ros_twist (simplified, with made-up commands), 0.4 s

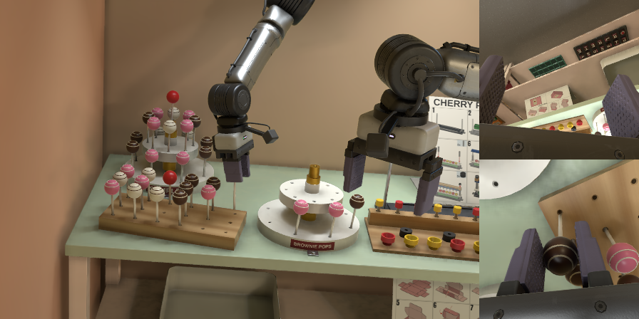R 169 -427 130, -4 20 -98, 98 22 0, 31. L 561 100 366, 0 0 -100, 0 -100 0, 94. Base. Camera 1417 456 724, -77 -54 -34, -60 80 8

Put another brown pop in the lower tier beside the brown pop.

right_twist: {linear: {x: -0.036, y: 0.029, z: 0.205}, angular: {x: -0.02, y: -0.04, z: 0.51}}
right_gripper: {position: 0.030}
left_twist: {linear: {x: 0.000, y: 0.000, z: 0.000}, angular: {x: 0.00, y: 0.00, z: 0.00}}
left_gripper: {position: 0.094}
cmd_vel: {linear: {x: 0.000, y: 0.000}, angular: {z: 0.000}}
